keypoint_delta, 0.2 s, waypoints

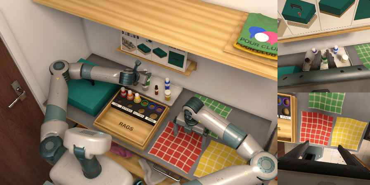R 161 1209 699, 0 100 0, 86 0 -51, 128. L -33 1214 1154, 40 62 68, 86 0 -51, 22. Base. Camera 1404, -5 77 64, 100 7 0

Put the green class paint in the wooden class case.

R500500500500501500500500500 L487501432497501501505501496 B500500500
